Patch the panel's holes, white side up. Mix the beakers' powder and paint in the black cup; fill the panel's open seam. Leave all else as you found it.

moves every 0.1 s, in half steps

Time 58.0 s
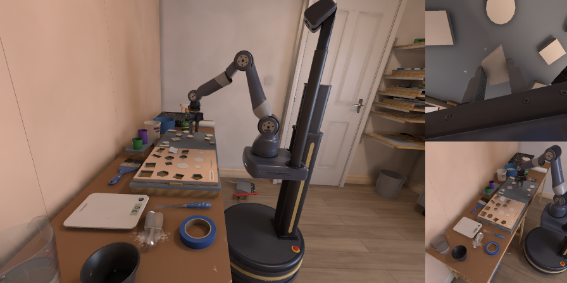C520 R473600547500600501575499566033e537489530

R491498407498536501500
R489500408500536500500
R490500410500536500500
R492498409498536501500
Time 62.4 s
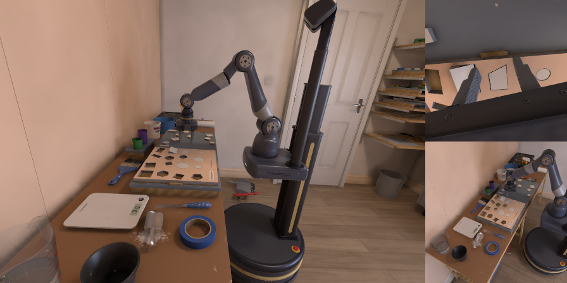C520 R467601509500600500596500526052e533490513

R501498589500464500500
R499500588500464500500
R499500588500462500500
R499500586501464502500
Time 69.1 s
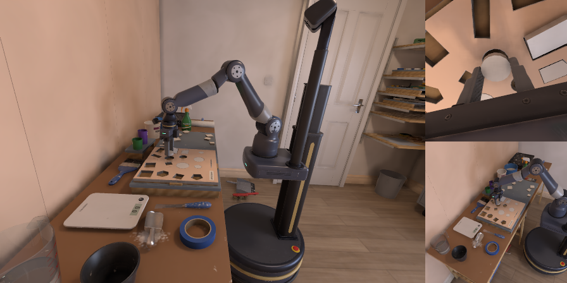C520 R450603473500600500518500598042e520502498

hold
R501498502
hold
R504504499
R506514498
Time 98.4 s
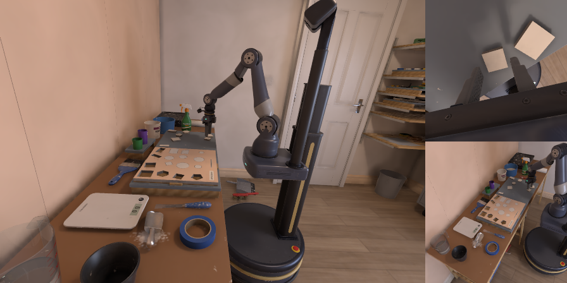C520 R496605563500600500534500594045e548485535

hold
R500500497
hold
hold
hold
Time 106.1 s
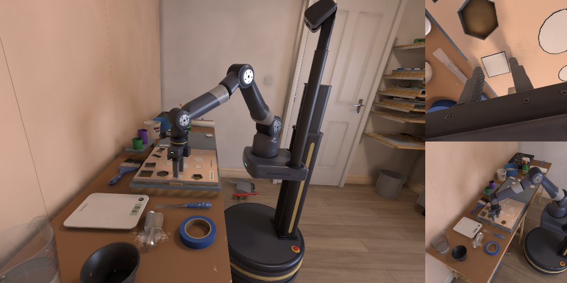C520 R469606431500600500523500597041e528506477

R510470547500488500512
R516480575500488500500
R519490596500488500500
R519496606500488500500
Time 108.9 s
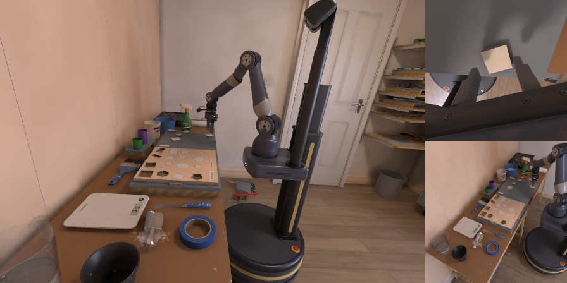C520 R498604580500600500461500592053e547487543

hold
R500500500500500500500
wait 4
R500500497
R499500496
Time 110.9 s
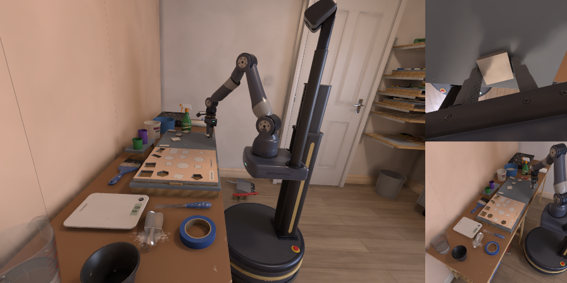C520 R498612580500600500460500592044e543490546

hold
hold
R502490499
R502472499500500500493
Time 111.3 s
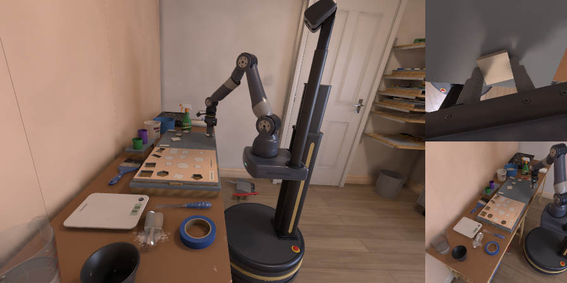C520 R498611580500600500460500592043e543489546

R495452486500502500504
R482440463500504500500
R469450436500504500500
R459476416500504500500
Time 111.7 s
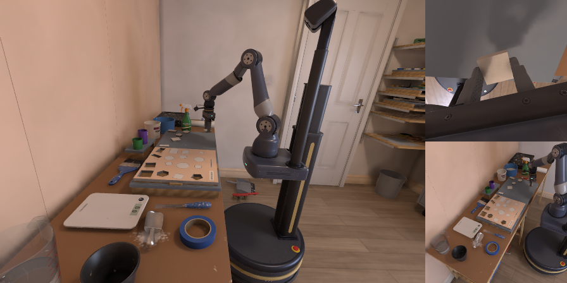C520 R493600569500600501463499593043e548485538

R454494405500504500500
R451500402498504501500
R452500399498506501500
R453500400497506500500
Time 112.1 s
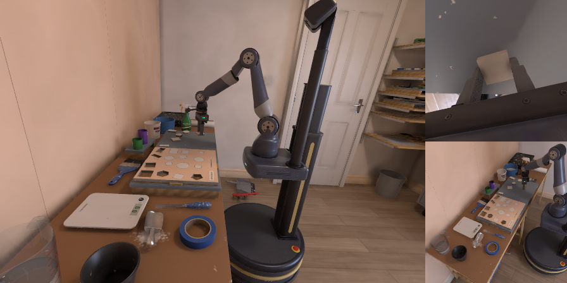C520 R482600548500600501467499594043e544485530

R451500402497504500500
R450500403498504501500
R451500402498506501500
R451500402
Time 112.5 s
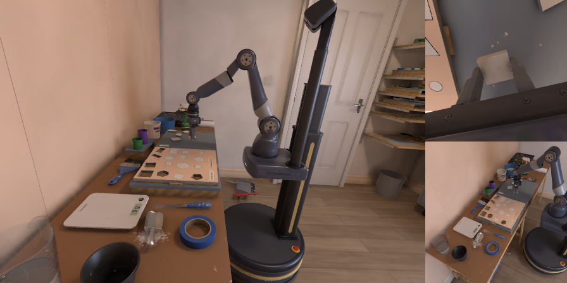C520 R471600526500600500470500595043e538488522

R453500403500504500500
R453498403500506500500
R451498402498506501500
R453500403498504501500
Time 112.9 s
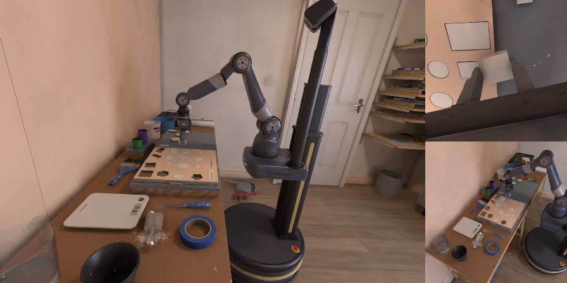C520 R460600504500600501474499596043e530492513

R453500403498504501500
R451498402498504501500
R453498403498504501500
R453498403498506501500
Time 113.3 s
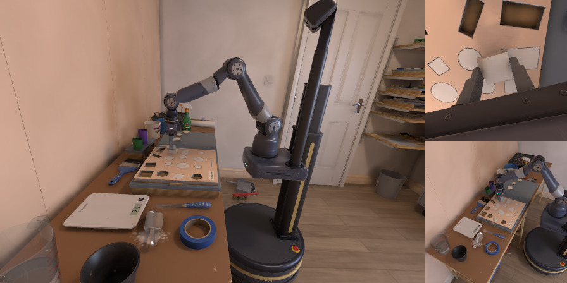C520 R449600482500600500477500597043e522500503

R453498403
R453498403500504500500
R454502405500506500500
R456510411498506501500
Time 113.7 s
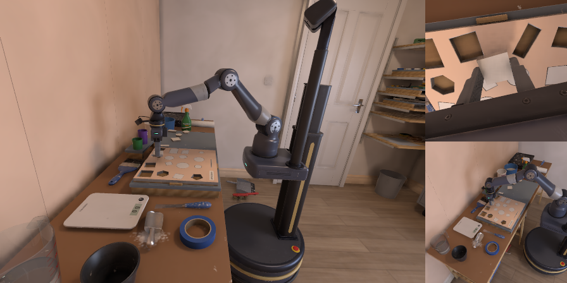C520 R438601461500600501481499598043e513512492

R466514431498504501500
R478514454
R488508477498502501500
hold
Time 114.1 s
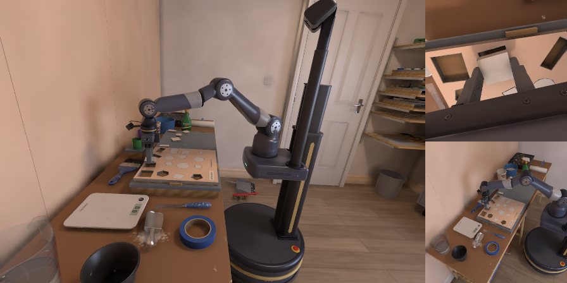C520 R433604452500600500483500599043e508522486

hold
hold
R501498502
R501500502
R503508500
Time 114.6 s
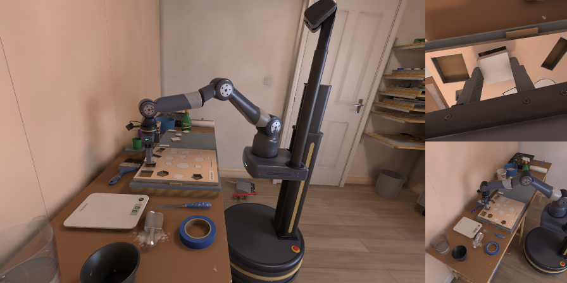C520 R433604452500600500483500599043e508523486

R503516500
R503516500
R501510502
R502506503
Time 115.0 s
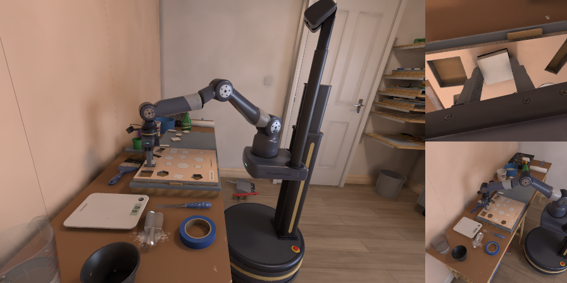C520 R434607451500600500483500599043e508524485

R502506503
R501508502
R501508502
hold
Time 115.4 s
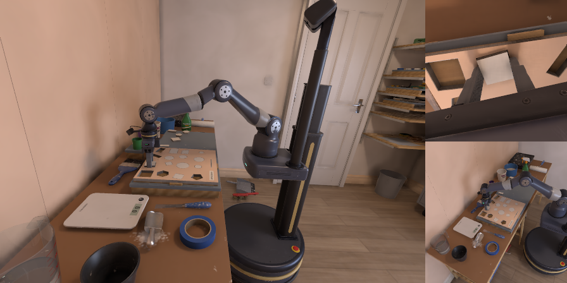C520 R434609452500600500483500599043e507524485

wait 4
R502498503
hold
R502498503
hold
hold
R502498503500500500510
R502498503500500500506
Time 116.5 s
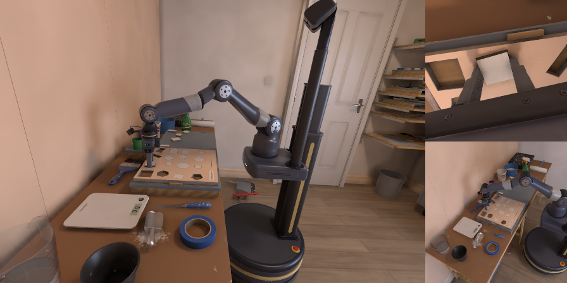C520 R434609452500600500483500599045e507524485

hold
hold
R501492502
R501480502
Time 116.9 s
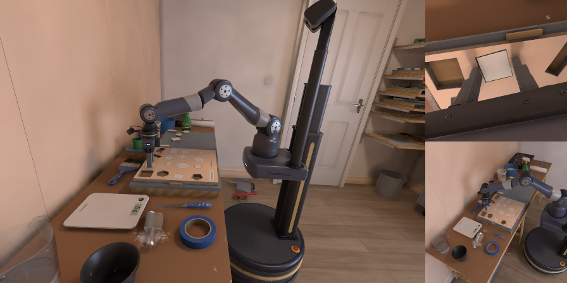C520 R434609452500600500483500599049e507524485

R503470508500498500500
R503466518500496500500
R506470541500494500505
R507478570500492500500
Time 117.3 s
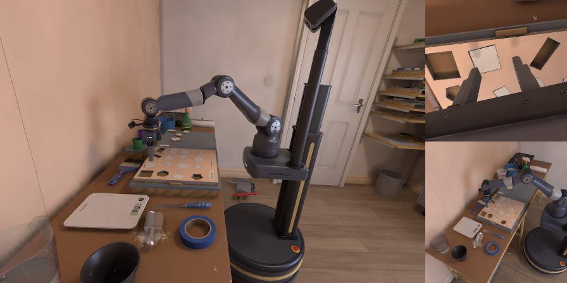C520 R434602458500600500479500598054e509519488

R509486593500492500500
R511494602500492500500
R512498603500492500500
R512498606500492500500
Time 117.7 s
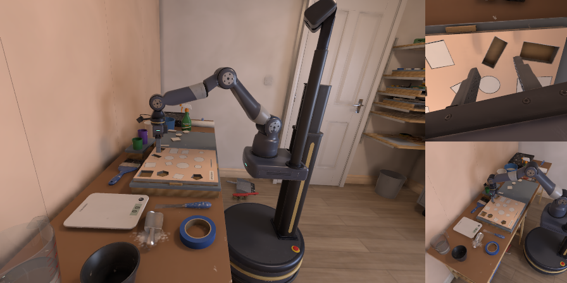C520 R437601480500600500473500596054e512511499

R511498609500492500500
R512498606500492500500
R512498606501490502500
R511498604501490502500
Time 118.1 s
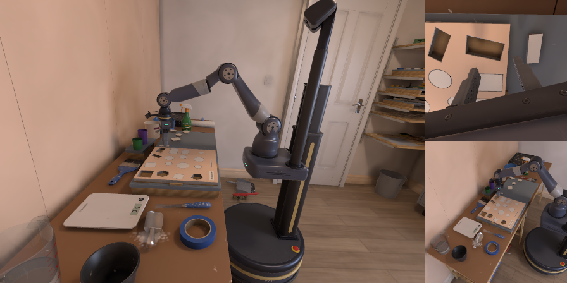C520 R439601504500600500466500594054e515505510

R512498606502492499500
R512498606502494499500
R512498603500492500500
R511498604500492500500
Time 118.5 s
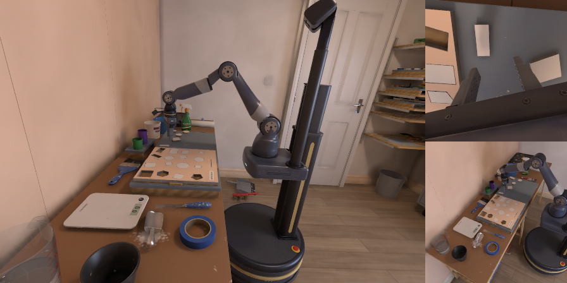C520 R441601527500600499461500592054e516503521

R512498606500492500500
R512498603501492502500
R511498604503492500500
R512498606502492499500
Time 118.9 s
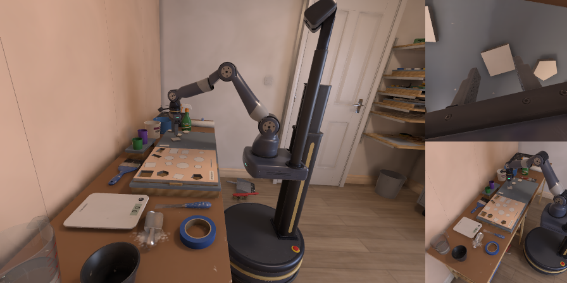C520 R443601550500600500455500589054e517503531

R512502603500492500500
R510508600500492500500
R509512586501492502500
R507514560501494502500
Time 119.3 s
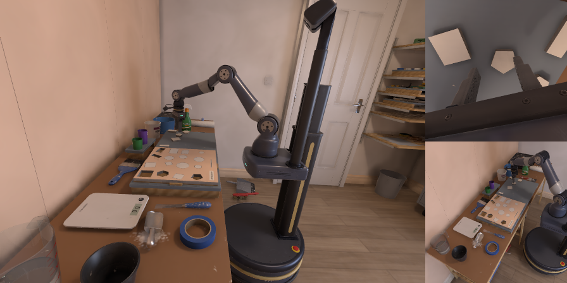C520 R445603570500600499450500586054e517507542

R504510532
R502506513502498499500
hold
hold
hold
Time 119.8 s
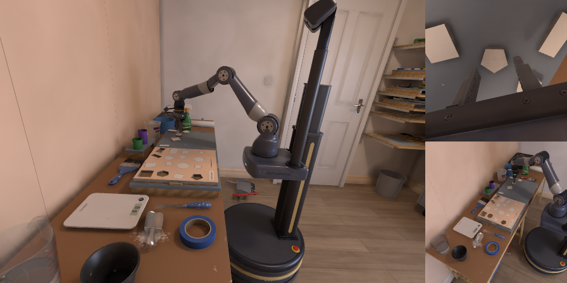C520 R446605573500600500449500586054e516508544

hold
R502498499
R502498496
hold
hold
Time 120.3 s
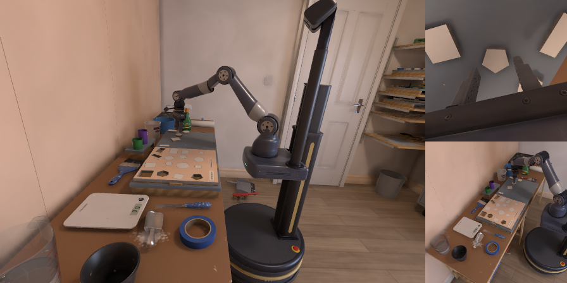C520 R446605572500600500449500586054e516508544

hold
R503520498
R504540495500502500500
R502538496
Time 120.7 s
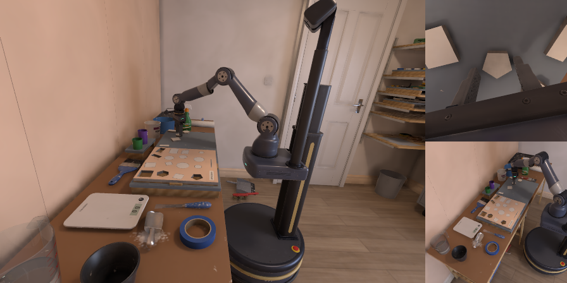C520 R446610572501600500449500586054e515510544

R502522499
R503512500
hold
hold
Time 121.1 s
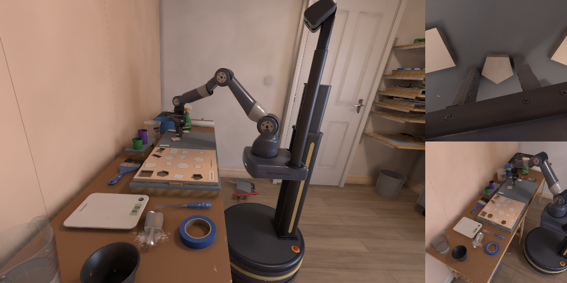C520 R446613572501600500449500586054e514511544

R502498499498500501484
hold
hold
hold
